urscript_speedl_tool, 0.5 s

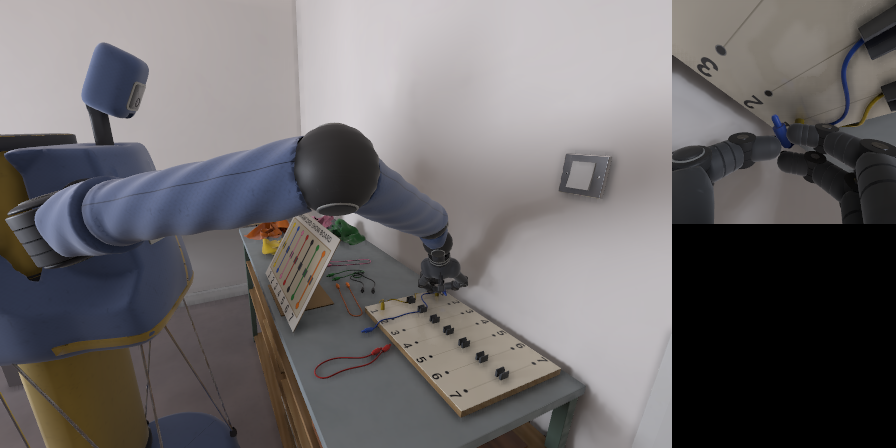R 343 504 928, 29 80 53, -93 11 35, 0, tips 0 -14 158, 15 12 160, -15 4 159. Base. Camera 566, 0 29 96, 100 1 0

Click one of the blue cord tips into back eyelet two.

speedl(in_tool([0.006, -0.007, 0.013, -0.10, -0.16, -0.17]), a=5)
rq_move(255)
set_thumb([0.000, 0.000, 0.000])
set_index([0.000, 0.000, 0.000])
set_middle([0.000, 0.000, 0.000])
set_base([0.000, 0.000, 0.000])
